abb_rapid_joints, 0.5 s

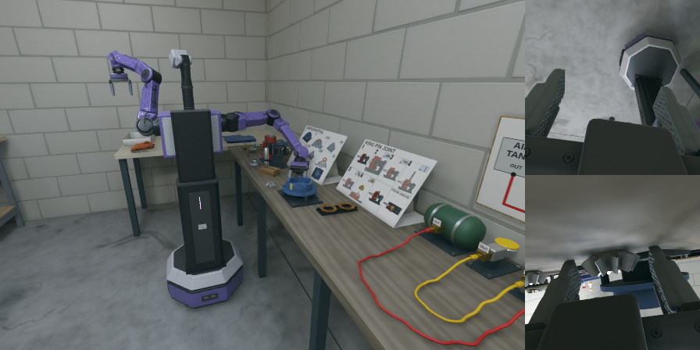R joints 109 74 -74 94 23 -44 -66, -284 -536 19, -69 44 -57, -54 -84 0, 72. L joints 162 -16 -52 74 74 -133 6, 416 395 484, 0 0 -100, 0 -100 0, 94. Torso joints 699. Base. Camera -1551 57 556, 90 -28 -34, -30 -95 -1
T_ROB_R: MoveAbsJ [108.7,73.9,-74.2,94.0,22.6,-44.4,-65.7], vmax, fine, tool0;
T_ROB_R: g_MoveTo 72.5;
T_ROB_L: MoveAbsJ [161.6,-16.1,-52.5,74.4,74.2,-133.1,5.9], vmax, fine, tool0;
T_ROB_L: g_MoveTo 94.0;
Set_torso [698.8];
Set_base [0.0,0.0,0.0];

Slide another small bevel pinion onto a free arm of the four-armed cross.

T_ROB_R: MoveAbsJ [108.7,73.9,-74.1,94.0,22.5,-44.4,-65.7], vmax, fine, tool0;
T_ROB_R: g_MoveTo 47.5;
